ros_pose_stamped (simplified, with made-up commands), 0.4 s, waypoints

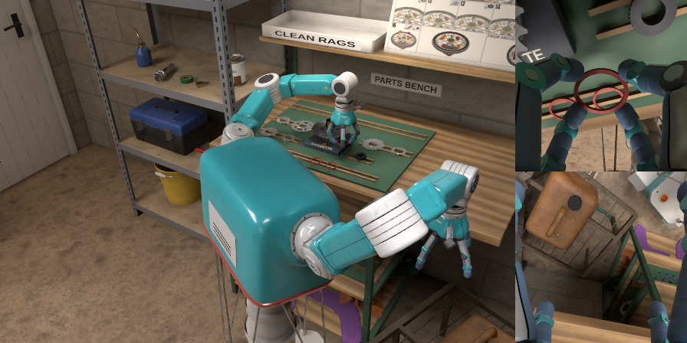R 294 -384 1002, 0 0 -100, 0 100 0, 126, tips 0 -73 123, 72 0 123, 0 72 123, -72 0 123. L 446 253 951, -1 0 -100, 82 -57 -1, 38, tips 0 26 123, 26 0 123, 0 -25 123, -26 0 123. Base. Camera -417 -983 1824, 33 77 -55, 90 -44 -7
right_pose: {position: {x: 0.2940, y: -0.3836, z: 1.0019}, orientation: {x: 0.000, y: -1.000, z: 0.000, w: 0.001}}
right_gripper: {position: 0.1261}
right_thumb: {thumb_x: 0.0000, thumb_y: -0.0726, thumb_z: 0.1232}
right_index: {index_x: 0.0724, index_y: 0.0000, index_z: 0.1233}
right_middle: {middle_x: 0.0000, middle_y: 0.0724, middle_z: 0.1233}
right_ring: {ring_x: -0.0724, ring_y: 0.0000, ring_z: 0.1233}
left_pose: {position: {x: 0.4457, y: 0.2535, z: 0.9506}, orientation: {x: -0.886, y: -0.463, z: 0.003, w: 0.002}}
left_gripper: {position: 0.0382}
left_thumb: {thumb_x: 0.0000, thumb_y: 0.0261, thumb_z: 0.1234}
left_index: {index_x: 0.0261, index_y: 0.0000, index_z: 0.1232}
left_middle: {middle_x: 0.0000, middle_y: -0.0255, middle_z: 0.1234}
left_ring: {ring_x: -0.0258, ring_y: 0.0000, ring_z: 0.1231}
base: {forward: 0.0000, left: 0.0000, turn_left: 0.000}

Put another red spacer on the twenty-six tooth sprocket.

right_pose: {position: {x: 0.2942, y: -0.3835, z: 1.0023}, orientation: {x: 0.000, y: -1.000, z: 0.000, w: 0.000}}
right_index: {index_x: 0.0723, index_y: 0.0000, index_z: 0.1233}
right_ring: {ring_x: -0.0723, ring_y: 0.0000, ring_z: 0.1233}
left_pose: {position: {x: 0.4705, y: 0.3415, z: 0.9875}, orientation: {x: -0.952, y: -0.307, z: 0.004, w: 0.002}}
left_gripper: {position: 0.0234}
left_thumb: {thumb_x: 0.0000, thumb_y: 0.0235, thumb_z: 0.1227}
left_index: {index_x: 0.0230, index_y: 0.0000, index_z: 0.1225}
left_middle: {middle_x: 0.0000, middle_y: -0.0230, middle_z: 0.1232}
left_ring: {ring_x: -0.0242, ring_y: 0.0000, ring_z: 0.1228}
base: {forward: -0.0001, left: 0.0000, turn_left: 0.000}
